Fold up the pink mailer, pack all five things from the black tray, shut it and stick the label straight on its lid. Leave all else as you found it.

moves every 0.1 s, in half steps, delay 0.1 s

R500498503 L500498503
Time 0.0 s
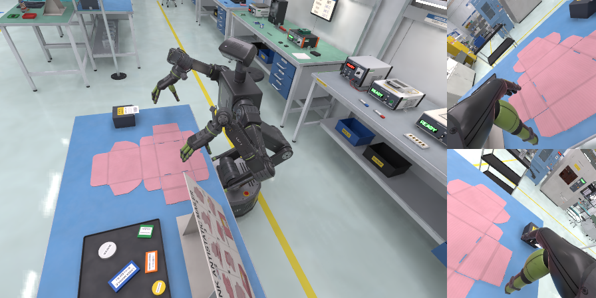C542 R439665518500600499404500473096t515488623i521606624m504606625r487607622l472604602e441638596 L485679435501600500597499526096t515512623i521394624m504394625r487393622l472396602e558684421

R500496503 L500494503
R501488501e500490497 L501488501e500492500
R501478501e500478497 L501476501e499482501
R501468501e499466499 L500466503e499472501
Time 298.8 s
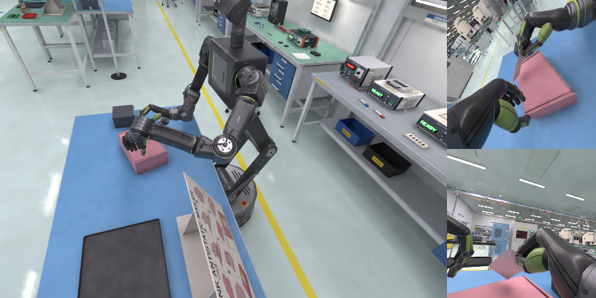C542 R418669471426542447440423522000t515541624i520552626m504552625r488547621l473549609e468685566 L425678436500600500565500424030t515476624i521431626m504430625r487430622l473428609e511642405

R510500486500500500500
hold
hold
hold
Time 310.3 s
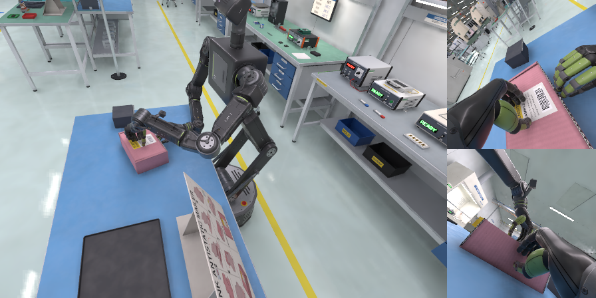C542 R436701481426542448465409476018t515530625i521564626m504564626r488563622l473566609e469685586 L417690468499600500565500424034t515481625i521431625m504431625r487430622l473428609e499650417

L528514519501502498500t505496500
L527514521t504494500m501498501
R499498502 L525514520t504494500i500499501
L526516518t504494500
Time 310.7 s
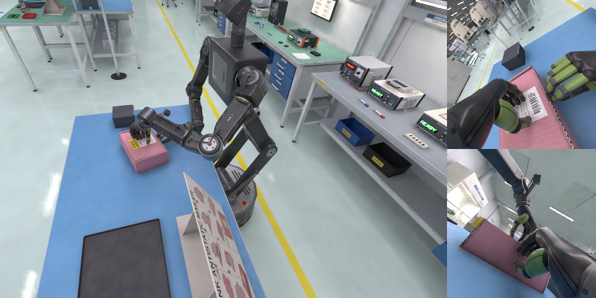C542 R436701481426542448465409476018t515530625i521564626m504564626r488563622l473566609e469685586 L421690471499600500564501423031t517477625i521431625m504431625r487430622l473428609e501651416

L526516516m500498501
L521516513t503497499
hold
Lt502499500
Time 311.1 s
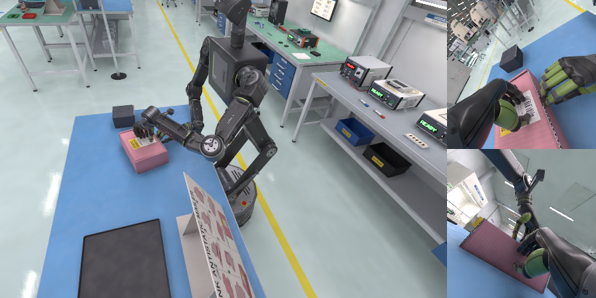C542 R436701481426542448465409476018t515530625i521564626m504564626r488563622l473566609e469685586 L424691473498600500564501423027t518473624i520432625m504431625r487430622l473428609e502652416

hold
L510514503t498501500i501498500
L515514507t498502500
L520514510t498503500i501498500e506500495
L518514510t499503501m500499501
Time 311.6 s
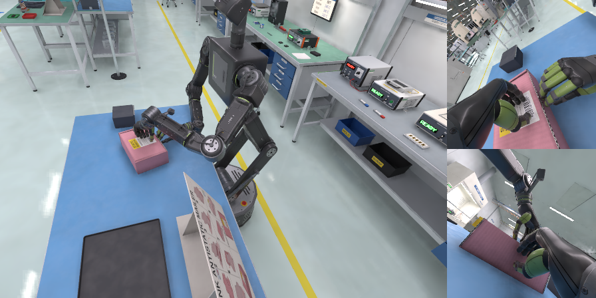C542 R436701481426543448465409476018t515530625i521564626m504564626r488563622l473566609e469685586 L424691474498600501564502423027t515473624i521431625m504431625r487430622l473428609e503652415

Lt500503501
Lt501504501
hold
R504496501t500496500i500504500m500503500r500505500l500504500 L508512500t502510501i500494500m500493501r500495500l500495500
R514484509t500484500i500516500m500514500r500517500l500514500e498498508 L508492500t502522501i500481500m500485501r500485500l500486500
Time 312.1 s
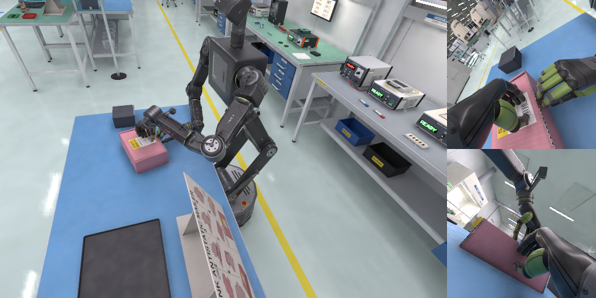C542 R436700481426542448465409476018t515530625i521564626m504564626r488563622l473566609e469685586 L425691475499600500564501423028t514474624i521430625m504431625r487430622l473428609e503651415

R527470521t500480500i500520500m500516500l499519500e500496519 L508468500t503525500i500479500m500482501r500488500
R530458532m500515500r500512500l500515500 L508438494t501514500i500488500m500483500r500490500
R526452544502496499500m500509500r500508500 L515424484502498501500t500501500i499500500m500495500l500497500
R499450556506490495500l500503500 L530434463501496502500t499495500i500504500m500501499
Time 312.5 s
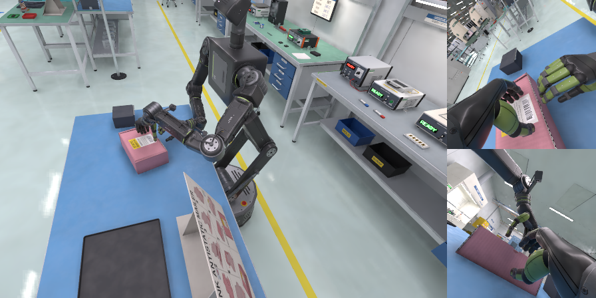C542 R441694486426543448465410475056t515511625i521583626m504581626r488580622l472585609e469683594 L427682474500600500564500423070t516496624i521411625m504412626r487416622l473414609e503647412

R468450570507484492500 L545452441501492502500i500504500m500504500
R452450575509482490500 L553464429503490503500
R449450578509482490500e446402601 L556470425505490504500
R449452578509482490500e451386598 L556470425503492503500m500501500
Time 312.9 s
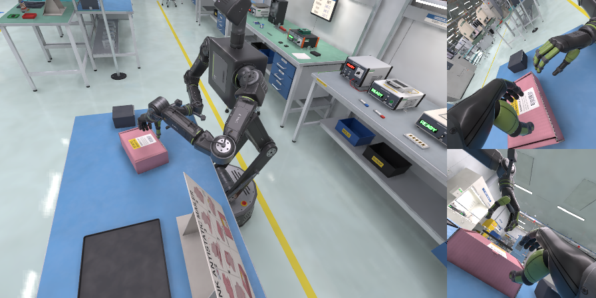C542 R434683501435551443463414465059t515510625i521584626m504584626r488585622l472587609e459667615 L437672460497600502569504427061t515491624i521415625m504415626r487415622l473413610e518642403

R447450578509480490500 L557470423503492503500
R449452576510480488500 L556472425504490501500
R449452576509482490500 L556470427503490503500
R457458566509486492500 L545476441503492503500
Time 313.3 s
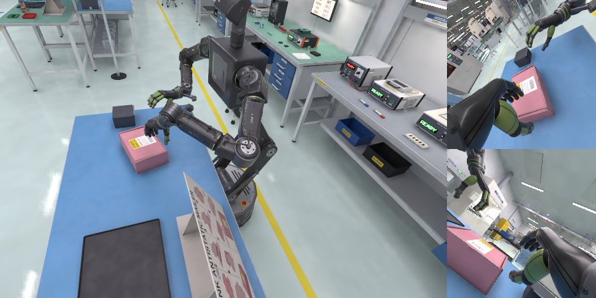C542 R423673517449560439462420453059t515510625i521584626m504584626r488585622l472587609e455638634 L448666444494600505574507433060t515491624i521416625m504416626r487415622l473413610e538635396

R468468549506490494500 L534482456502494501500
R482484526503494497500 L518490476
L507496492
L500498500500500500500
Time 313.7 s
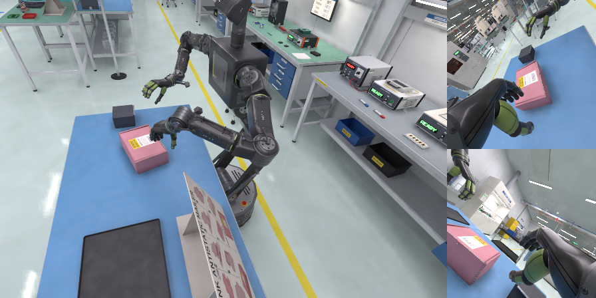C542 R418668526456564438463424448059t515510625i521584626m504584626r488585622l472587609e456627639 L454663436493600506576509435060t515491624i521416625m504416626r487415622l473413610e545632395

hold
L502498501
hold
hold
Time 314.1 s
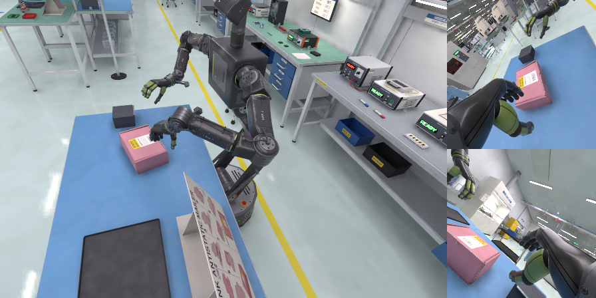C542 R417668526455564438463423447059t515510625i521584626m504584626r488585622l472587609e456627639 L454663436493600506576509435060t515491624i521416625m504416626r487415622l473413610e545632395

hold
hold
hold
hold
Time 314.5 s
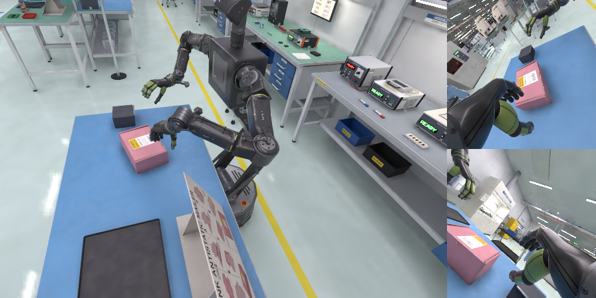C542 R417668526455564438463423447059t515510625i521584626m504584626r488585622l472587609e456627639 L454663436493600506576509435060t515491624i521416625m504416626r487415622l473413610e545632395

hold
hold
hold
hold
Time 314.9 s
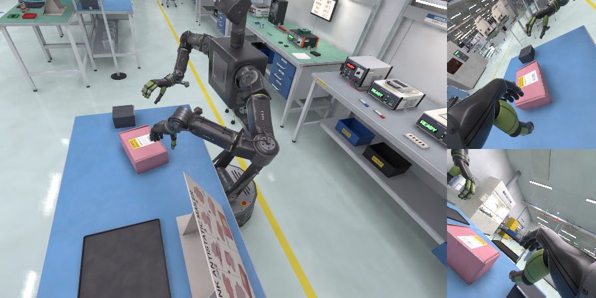C542 R417668526455564438463423447059t515510625i521584626m504584626r488585622l472587609e456627639 L454663436493600506576509435060t515491624i521416625m504416626r487415622l473413610e545632395

done
